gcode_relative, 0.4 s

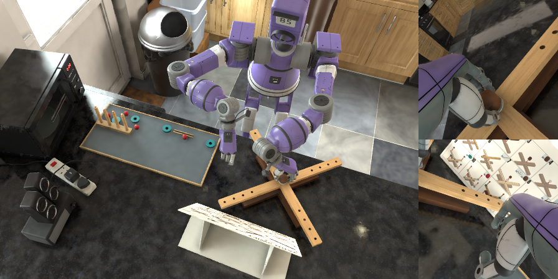R 539 -152 133, 0 0 -100, 99 17 0, 28, tips 16 18 107, 16 76 107, 6 44 74, -10 40 66. L 578 77 94, 1 -1 -100, 18 -98 1, 29, tips 15 -25 124, 24 -69 125, 6 -69 125, -10 -40 66. Base. Camera 1289 -108 1345, -56 -10 -82, -18 98 1

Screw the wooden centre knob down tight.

T1 G91 G1 X0.0 Y0.0 Z0.0 A0.0 B0.0 C0.0 S27.4
T2 G91 G1 X0.2 Y0.4 Z0.0 A0.0 B-0.1 C-7.1 S9.6
T2 M100 (thumb) 3.4 -25.3 -11.5
T2 M100 (index) -1.3 13.7 -4.7
T2 M100 (middle) -0.9 13.1 -5.4
T2 M100 (ring) 0.0 -0.1 -4.1
